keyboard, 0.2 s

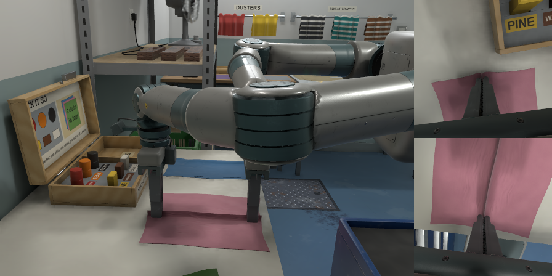R 109 413 707, 1 100 0, 6 0 100, 2. L -110 413 722, 0 100 1, 6 -1 100, 2. Base. Camera 426, 0 31 95, 100 -1 0

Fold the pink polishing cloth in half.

-
